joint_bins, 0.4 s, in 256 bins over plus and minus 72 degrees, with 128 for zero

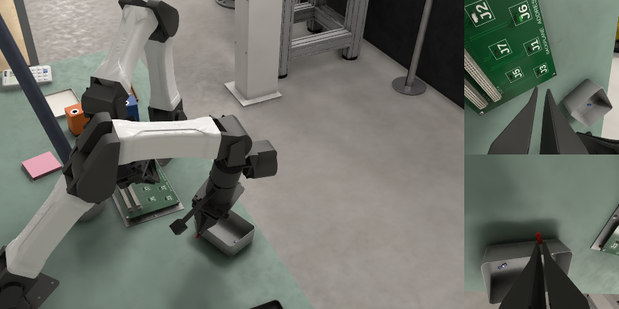R joints 47 43 60 84 74 -41, 313 0 64, -27 12 -96, -96 3 28, 5. L joints 84 3 116 64 116 16, 146 86 73, 42 9 -90, 84 34 43, 10. Camera 720 -691 916, -34 70 -63, 90 44 0

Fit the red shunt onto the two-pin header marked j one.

114 127 143 121 107 186 7 129 154 110 123 158 86 35
